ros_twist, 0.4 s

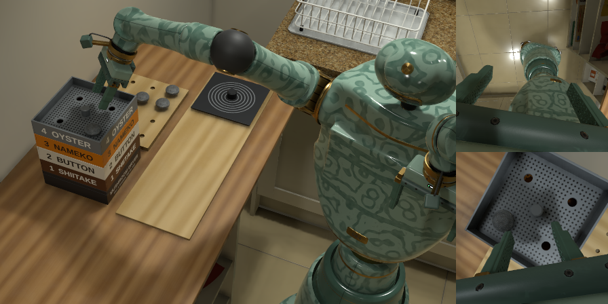R 377 -647 264, 38 -23 -90, -52 -86 0, 56. L 309 162 377, 0 0 -100, 0 -100 0, 110. Base. Camera 1183 330 1327, -57 -41 -71, -62 78 5

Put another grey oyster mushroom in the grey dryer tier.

right_twist: {linear: {x: -0.205, y: -0.095, z: -0.006}, angular: {x: 0.04, y: 0.06, z: -0.17}}
right_gripper: {position: 0.056}
left_twist: {linear: {x: 0.000, y: 0.000, z: 0.000}, angular: {x: 0.00, y: 0.00, z: 0.00}}
left_gripper: {position: 0.110}
cmd_vel: {linear: {x: 0.000, y: 0.000}, angular: {z: 0.000}}
